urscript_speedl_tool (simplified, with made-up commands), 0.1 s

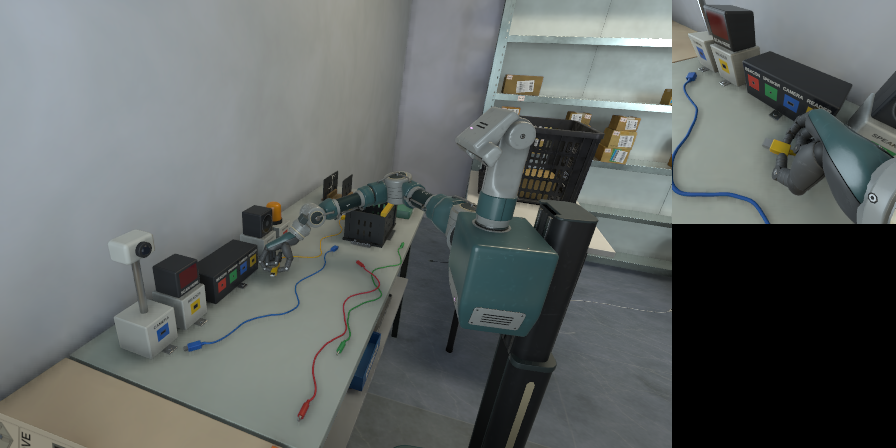R -160 603 990, -2 87 -49, -100 0 4, 5, tips 18 32 106, 18 61 108, 6 43 67, -10 40 60, -21 41 54. Base. Camera 630, 2 39 92, 100 -5 0

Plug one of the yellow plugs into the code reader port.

speedl(in_tool([0.038, -0.017, -0.032, -0.35, 0.00, 0.59]), a=5)
rq_move(255)
set_thumb([0.000, 0.000, 0.000])
set_index([0.000, 0.000, 0.000])
set_middle([0.000, 0.000, -0.018])
set_ring([0.000, 0.000, 0.000])
set_little([0.000, 0.000, 0.000])
set_base([0.000, 0.000, 0.00])
